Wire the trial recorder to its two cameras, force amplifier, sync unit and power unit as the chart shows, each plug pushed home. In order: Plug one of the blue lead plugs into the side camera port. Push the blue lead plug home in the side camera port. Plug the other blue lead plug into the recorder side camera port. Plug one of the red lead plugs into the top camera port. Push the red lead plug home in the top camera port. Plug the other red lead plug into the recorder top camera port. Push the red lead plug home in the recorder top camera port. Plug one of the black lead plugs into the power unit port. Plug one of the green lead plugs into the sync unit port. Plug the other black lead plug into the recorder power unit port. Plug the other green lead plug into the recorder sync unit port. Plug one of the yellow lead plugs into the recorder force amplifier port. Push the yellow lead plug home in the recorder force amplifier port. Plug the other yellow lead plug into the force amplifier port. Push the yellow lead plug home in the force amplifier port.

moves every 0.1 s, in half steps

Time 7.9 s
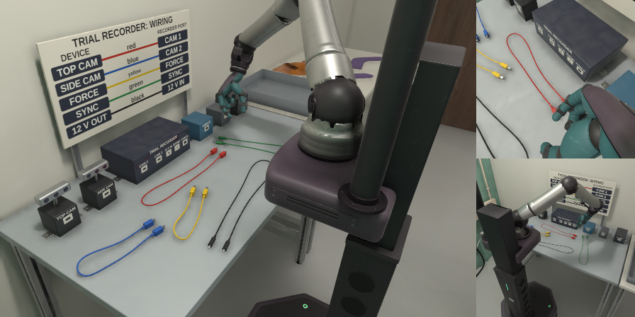C532 R503632535538579452409541496021t515522624i515572625m506544574r490540566l479539560e547530504

R461502434498452509500i500496500
R460506431498450509500
R458508427497450508500t500501500i500499500
R457510425497450508500t500507498i500492498m500500499r500500499l500501499
R456510423495450509500t500503500i499498500m500500501r500499500l500501500
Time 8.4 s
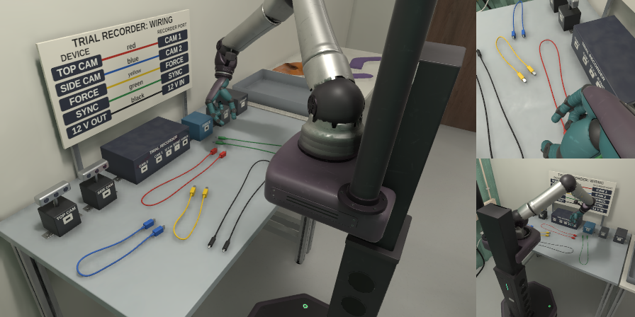C532 R494633522548581466414535462015t515525624i516568625m506544573r490540566l479539560e541530503

R455512421495450509500t500506499i500495499m500499500r500500499l500500499
R455514421494450508500t500499501i500502501m500500501r500500501l500500501
R453514420494450508500t500504499i500495499m500500499r500500499l500500499
R453516420495450506500t500498501i500502501m500500501r500500501l500500501
R453516417492450507500
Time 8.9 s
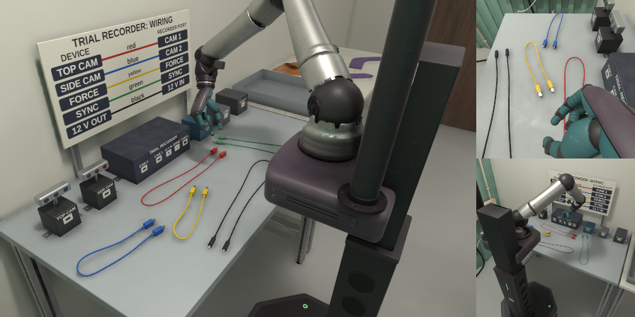C532 R485636508553583481430529435008t515530624i515563625m506543573r490540566l479539559e533531502

R454516416493448505500t500497501m500500501
R451516416492450507500
R451516416493450505500i499500500
R451518416492450504500
R453520415492450504500
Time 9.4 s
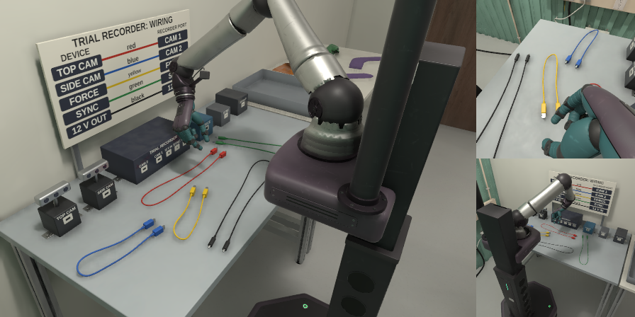C532 R476640492554584495456524414012t515527625i515567626m506543574r490540567l479539560e522535499

R453520415490450503500
R454520416490450503500
R453520415490450503500
R453522415492450501500
R453522415492450501500
